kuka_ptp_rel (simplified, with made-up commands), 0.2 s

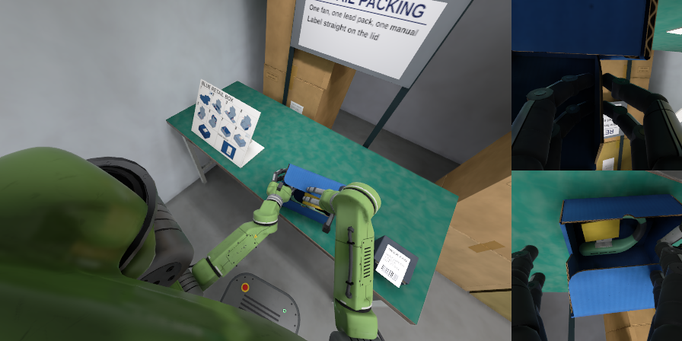R joints -22 -36 67 91 35 -118 -29, 467 -63 185, 44 8 -89, 0 100 9, 126, tips 18 -74 147, 18 74 147, -18 75 147, -18 -74 147. L joints -22 -29 26 93 -50 -31 -20, 557 112 127, 97 3 -23, -3 100 -1, 5, tips 19 11 146, 18 -10 146, -18 -9 146, -18 10 146. Torso joints 752. Base. Camera 96 33 789, 52 26 -81, 44 -90 0

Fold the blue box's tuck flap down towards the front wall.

R: PTP_REL {A1 0.01, A2 0.04, A3 0.01, A4 -0.06, A5 0.01, A6 -0.01, A7 0.00}
L: PTP_REL {A1 0.02, A2 0.02, A3 0.01, A4 -0.03, A5 0.05, A6 0.01, A7 -0.06}
L: GRIP(32.7)
L: SET_thumb({thumb_x 0.0, thumb_y 16.1, thumb_z -0.4})
L: SET_index({index_x 0.0, index_y -11.6, index_z 0.0})
L: SET_middle({middle_x 0.0, middle_y -12.8, middle_z 0.3})
L: SET_ring({ring_x 0.0, ring_y 16.3, ring_z -0.4})
